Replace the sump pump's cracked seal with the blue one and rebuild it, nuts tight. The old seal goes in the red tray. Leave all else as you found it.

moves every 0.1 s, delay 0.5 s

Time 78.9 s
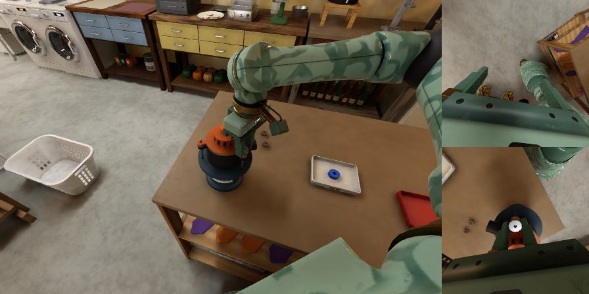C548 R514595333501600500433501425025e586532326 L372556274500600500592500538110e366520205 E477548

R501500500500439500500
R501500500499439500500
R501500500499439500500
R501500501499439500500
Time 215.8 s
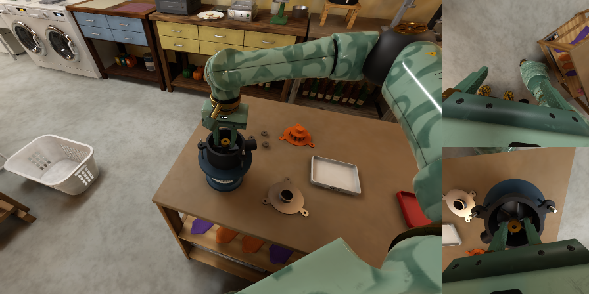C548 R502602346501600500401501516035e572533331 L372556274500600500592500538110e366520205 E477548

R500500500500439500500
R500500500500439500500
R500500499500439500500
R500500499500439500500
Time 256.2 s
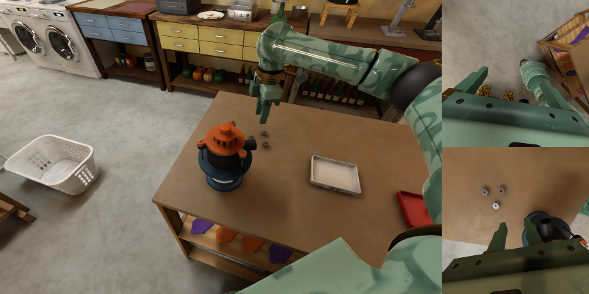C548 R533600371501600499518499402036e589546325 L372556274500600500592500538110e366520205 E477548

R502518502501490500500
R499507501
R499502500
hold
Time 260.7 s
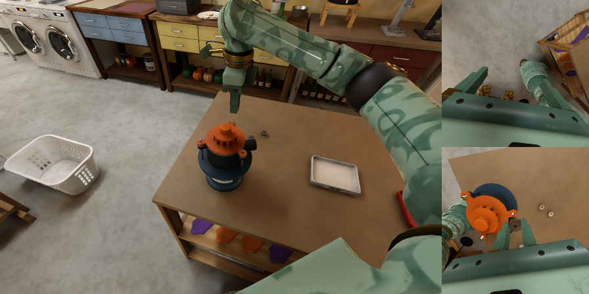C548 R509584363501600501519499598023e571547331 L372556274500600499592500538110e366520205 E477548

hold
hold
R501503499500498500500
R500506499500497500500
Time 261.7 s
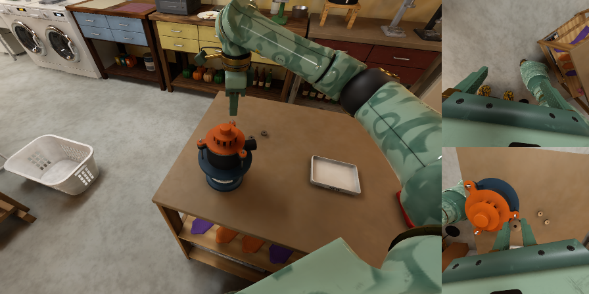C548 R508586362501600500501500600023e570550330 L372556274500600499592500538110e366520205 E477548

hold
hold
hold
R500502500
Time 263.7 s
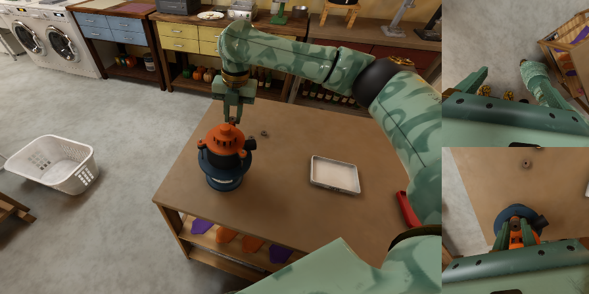C548 R508594362501600501595500468023e573545331 L372556274500600500592500538110e366520206 E477548

R500501500500561500500
R500501500500561500500
R500501500500561500500
R500501500500561500500
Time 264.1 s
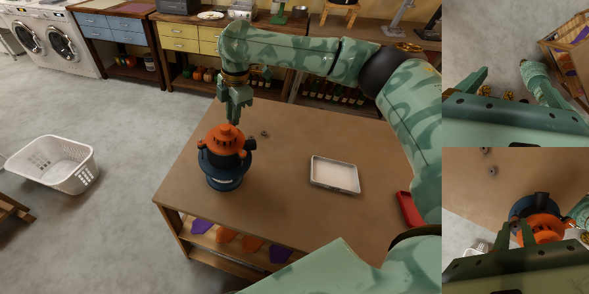C548 R508594362501600501534500406023e573540331 L372556274500600500592500538110e366520205 E477548

R500501499500561501500
R499501499500561501500
R499501499500560500500
R499501499500554500500
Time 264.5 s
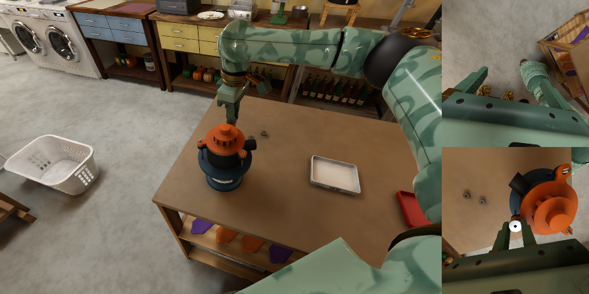C548 R508595362502600501448501415023e573534331 L372556274500600500592500538110e366520205 E477548

R499501499500545501500
R499501500500527501500
R499501500500510500500
hold
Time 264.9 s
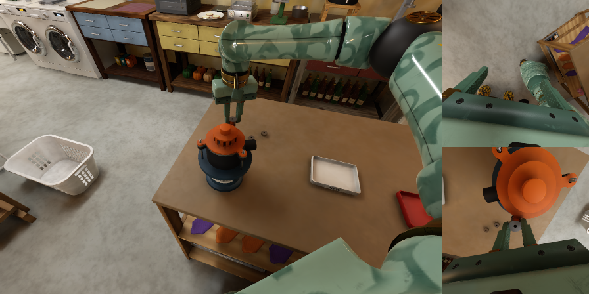C548 R508595362501600501401502488023e573529330 L372556274500600499592500538110e366520205 E477548

R499501499500500501500
hold
hold
R499501499500499500511
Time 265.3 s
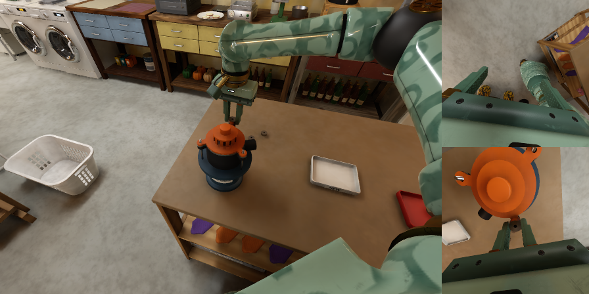C548 R508595362501600501408501540023e572525330 L372556274500600500592500538110e366520205 E477548

hold
R500500500500496501500
R501499500500481501500
R501499500500463500500
R500500500500450500500
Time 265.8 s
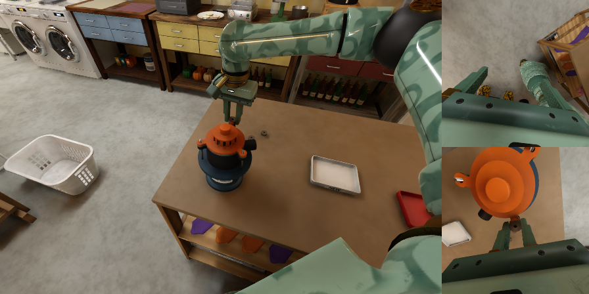C548 R508595362501600501409501541028e572525330 L372556274500600499592500538110e366520205 E477548

R500500500500443500500
R501500500500440500500
R501500499500439500500
R500500499500439500500
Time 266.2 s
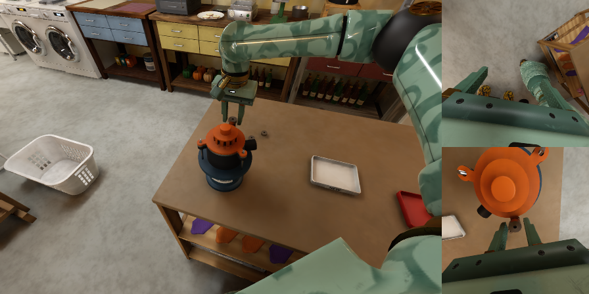C548 R508595362501600500403501523034e572526330 L372556274500600500592500538110e366520205 E477548

R500499500500439500500
R501499500501439500500
R501500500501439500500
R501500500500439500500
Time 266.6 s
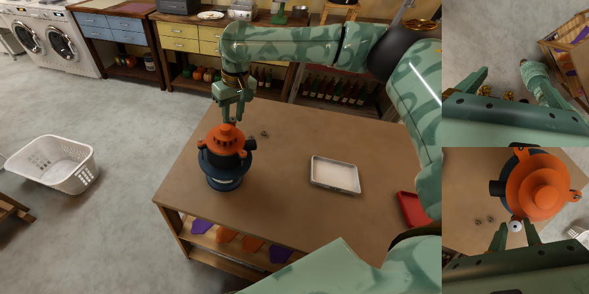C548 R508595362501600500418501443034e573531331 L372556274500600499592500538110e366520205 E477548

R500500499500439500500
R500500499500439500500
R500500500501439500500
R500500500501439500500
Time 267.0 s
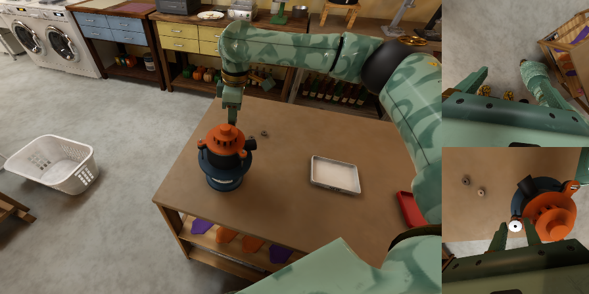C548 R508595362501600501494501400034e574537331 L372556274500600499592500538110e366520205 E477548

R500500500500439500500
R500500499500439500500
R500500499500439500500
R500499500500439500500
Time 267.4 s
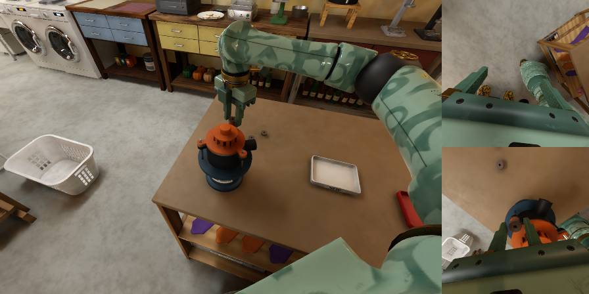C548 R508595362501600500574499433034e574543330 L372556274500600499592500538110e366520205 E477548

R500499500500439500500
R501500500500440500500
R501500499500440500500
R500500499500445500500
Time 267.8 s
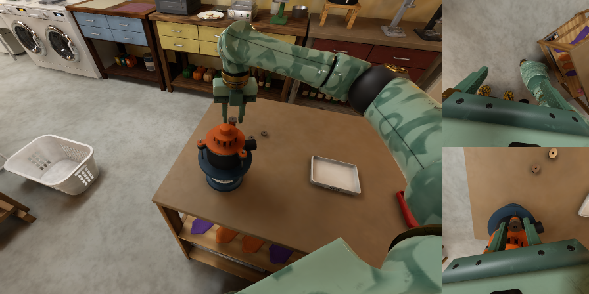C548 R508595362501600500599499516034e573548330 L372556274500600499592500538110e366520205 E477548

R500500500501454500478
R500500500500473500500
R500499500500490500500
hold
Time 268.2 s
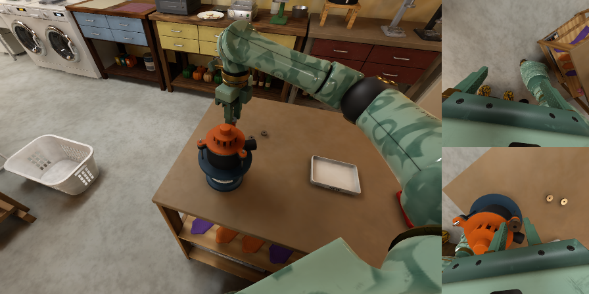C548 R508595362501600500549499587034e571553329 L372556274500600499592500538110e366520205 E477548

R500499500500503500500
R500499500500519500500
R500499500500537500500
R500499500500551500500
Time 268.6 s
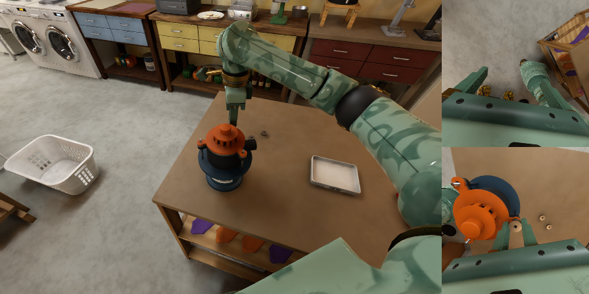C548 R508595362501600500496500600025e570557329 L372556274500600500592500538110e366520205 E477548

R500499500500558500500
R500499500500561500500
R500499500500561500500
R500499500500561500500
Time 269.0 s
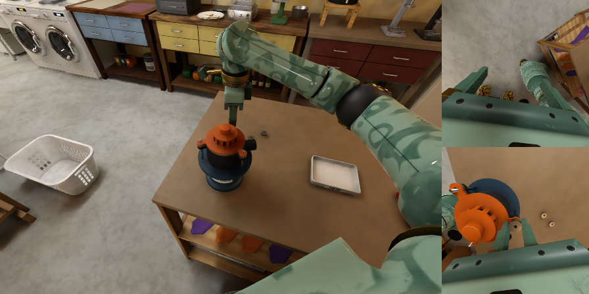C548 R508595362501600500515500599025e570557329 L372556274500600499592500538110e366520205 E477548

R500499500500561500500
R500499500500561500500
R500499500500561500500
R500499500500560500500
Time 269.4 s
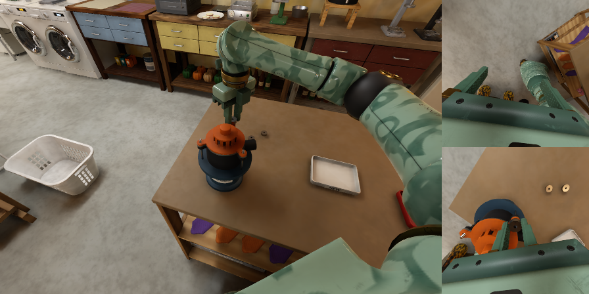C548 R508595362501600500584499555025e572551330 L372556274500600500592500538110e366520205 E477548

R500499500500561500500
R500499500500561500500
R500499500500561500500
R500499500500561500500
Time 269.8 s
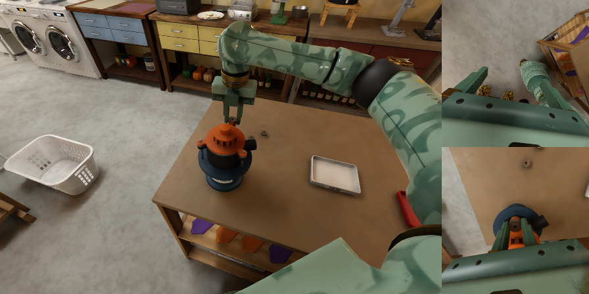C548 R508595362501600500595499468025e573545330 L372556274500600499592500538110e366520205 E477548

R500499500500561500500
R500499500500561500500
R500499500500561500500
R500499500500561500500
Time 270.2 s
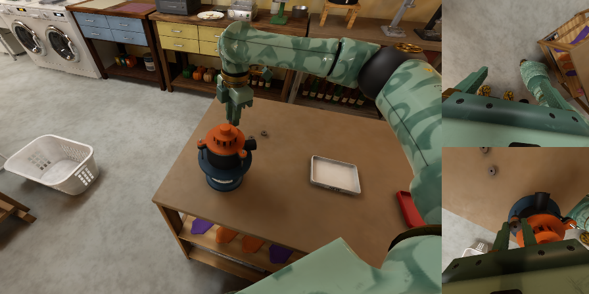C548 R508595362501600501535500406025e573540331 L372556274500600499592500538110e366520205 E477548

R500499500500561500500
R500499500500561500500
R500499500500560500500
R500499500500554500500
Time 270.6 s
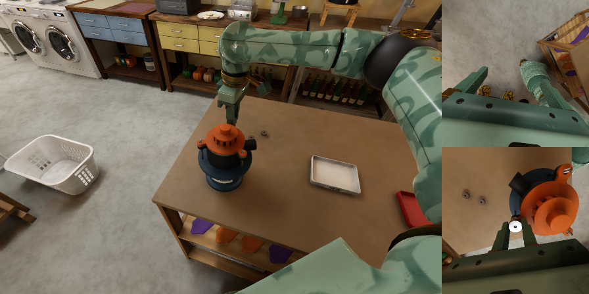C548 R508595362501600501448501414025e573535331 L372556274500600499592500538110e366520205 E477548

R500499500500546500510
R500499500500528500500
hold
hold
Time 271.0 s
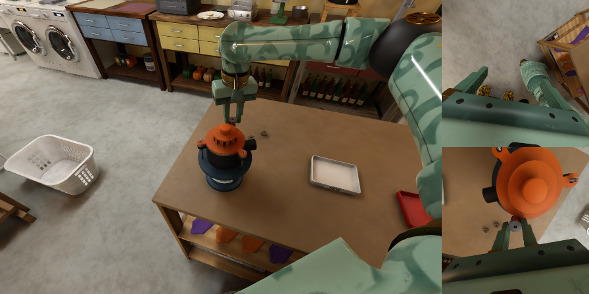C548 R508595362501600501401501487025e573529331 L372556274500600499592500538110e366520205 E477548

R500499499500500500500
hold
hold
hold
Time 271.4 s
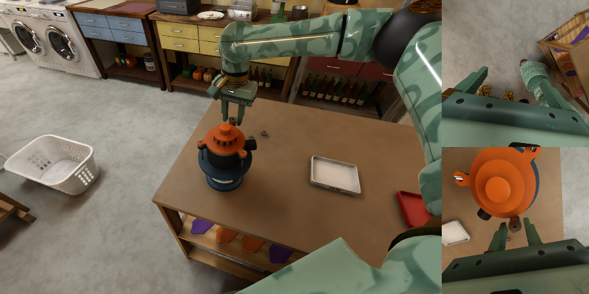C548 R508595362501600500409501541035e572525330 L372556274500600499592500538110e366520205 E477548

R501500500500481500500
R501500500500461500500
R501500499500449500500
R500500499500443500500
R500500500500440500500
R500499500500439500500
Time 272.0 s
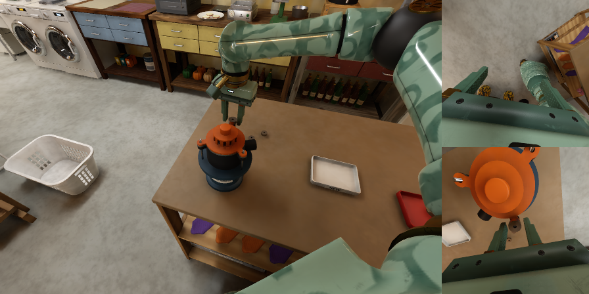C548 R508595362501600500409501541035e572525330 L372556274500600499592500538110e366520205 E477548

R501499500500439500500
R501500500500439500500
R501500500500439500500
R500500499500439500500
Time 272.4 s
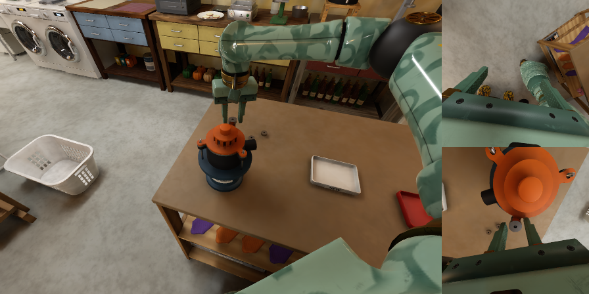C548 R508595362501600500404501473035e573530330 L372556274500600499592500538110e366520205 E477548

R500500499501439500500
R500500499501439500500
R501500500500439500500
R500500500500439500500
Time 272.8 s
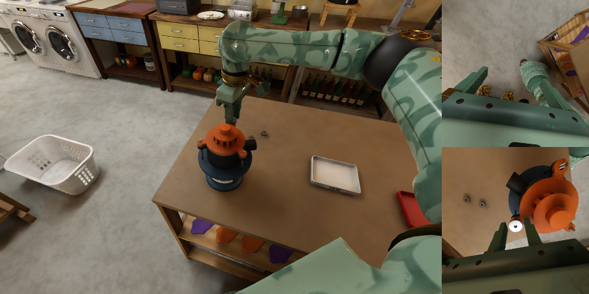C548 R508595362501600500461501408035e573536331 L372556274500600499592500538110e366520205 E477548

R500499500500439500500
R500499499501439500500
R500500499500439500500
R500500500500439500500
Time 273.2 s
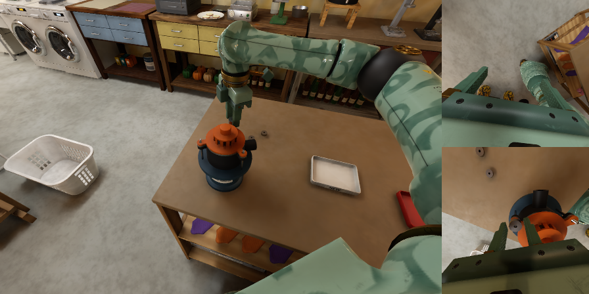C548 R508595362501600501548500412035e574541331 L372556274500600499592500538110e366520205 E477548

R500500500500439500500
R501500500500439500500
R500500499500439500500
R500500499500440500500
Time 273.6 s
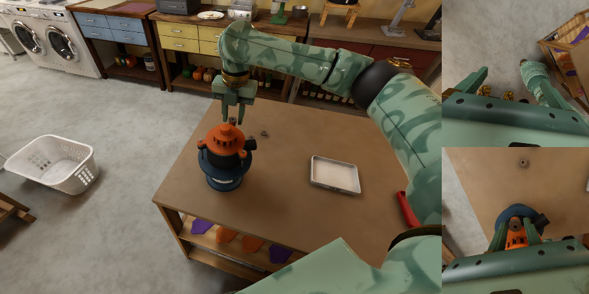C548 R508595362501600501598499483035e573547330 L372556274500600499592500538110e366520205 E477548

R500499500500446500500
R501499500500454500477
R501500500500473500500
R500500500501490500500
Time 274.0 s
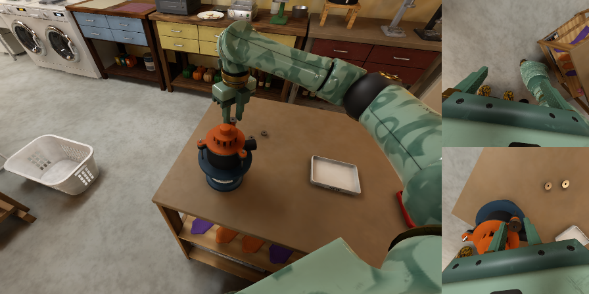C548 R508595362501600500575499566035e572552330 L372556274500600499592500538110e366520205 E477548

R500500500
R500500500500503500500
R500500500500519500500
R500500500500537500500
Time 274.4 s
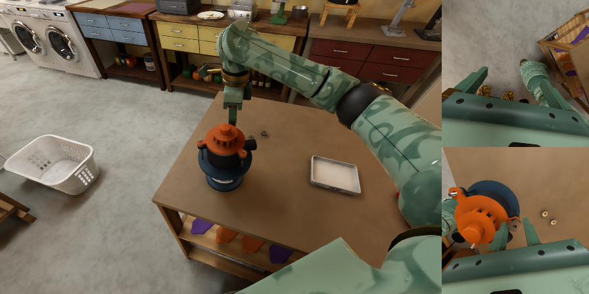C548 R508595362501600500505500600024e570557329 L372556274500600499592500538110e366520205 E477548

R500500500500551500500
R500500500500558500500
R500500500500560500500
R500500500500561500500
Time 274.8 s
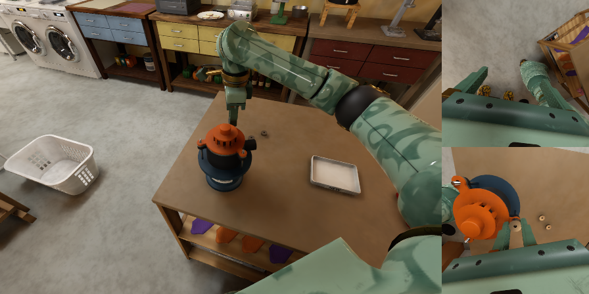C548 R508595362501600500497500600023e570557329 L372556274500600500592500538110e366520205 E477548

R500500500500561500500
R500500500500561500500
R500500500500561500500
R500500500500561500500
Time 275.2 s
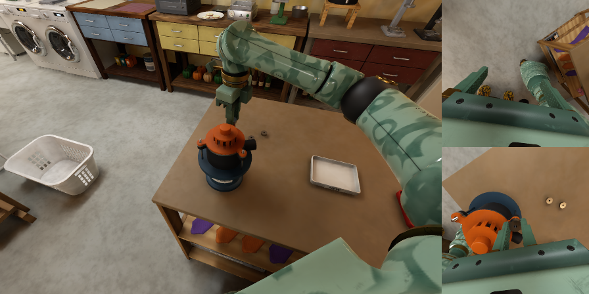C548 R508595362501600500561499579023e571552330 L372556274500600500592500538110e366520205 E477548

R500500500500561500500
R501500500500561500500
R501499500500561500500
R501499500500561500500
